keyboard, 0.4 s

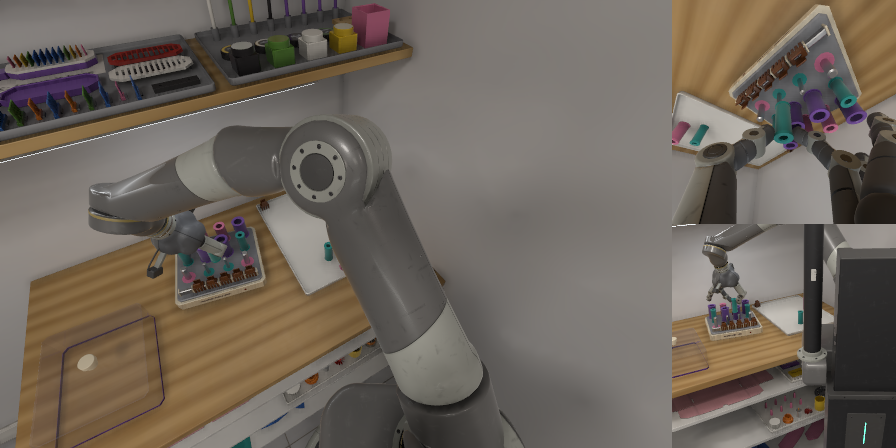R -321 615 465, 11 91 41, -92 -6 38, 21, tips 0 -24 176, 30 111 167, 0 20 178, -30 111 168. Base. Camera 778, 0 75 66, 100 0 0

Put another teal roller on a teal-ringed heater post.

> a33 f1 s2 q2 x15
